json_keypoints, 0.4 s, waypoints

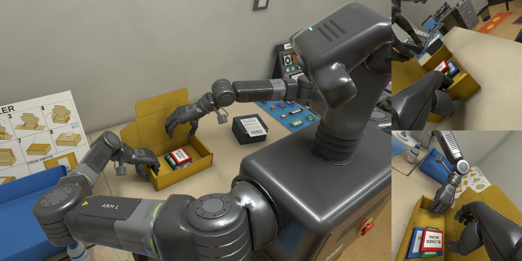R 491 22 933, 18 16 -97, 37 90 21, 51, tips 15 14 125, 21 79 125, 4 79 125, -13 79 122, -28 81 109. L 479 160 807, -1 -8 -100, 14 99 -9, 4, tips 16 -38 123, 21 -57 125, 4 -57 125, -12 -55 121, -27 -55 109. Base. Camera -134 380 1566, 63 -43 -65, -54 -84 2
{"right": {"points": [470.0, 3.1, 1050.0, 478.2, -10.0, 925.8, 504.6, 53.7, 940.9], "thumb": [15.0, 13.6, 124.5], "index": [20.9, 78.9, 125.3], "middle": [4.0, 79.4, 125.3], "ring": [-12.7, 79.3, 121.8], "little": [-27.5, 81.4, 109.4]}, "left": {"points": [480.5, 170.0, 926.8, 480.6, 171.7, 806.2, 477.3, 148.1, 808.2], "thumb": [15.8, -38.2, 123.2], "index": [21.2, -57.5, 125.4], "middle": [3.9, -56.7, 125.5], "ring": [-12.1, -54.5, 121.3], "little": [-27.3, -55.1, 108.9]}, "base": [0.0, 0.0, 0.000]}

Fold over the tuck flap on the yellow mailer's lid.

{"right": {"points": [467.3, -11.2, 1085.5, 475.4, -2.3, 962.1, 512.5, 42.7, 983.5], "thumb": [15.0, 17.9, 124.5], "index": [20.9, 76.1, 125.3], "middle": [4.0, 76.8, 125.2], "ring": [-12.8, 79.5, 121.9], "little": [-27.5, 81.2, 109.5]}, "left": {"points": [480.8, 169.8, 926.6, 480.6, 169.6, 806.1, 477.9, 149.9, 807.9], "thumb": [16.7, -56.9, 115.6], "index": [20.1, -41.1, 118.4], "middle": [4.2, -53.9, 123.8], "ring": [-11.5, -51.0, 120.0]}, "base": [0.1, -0.2, 0.000]}
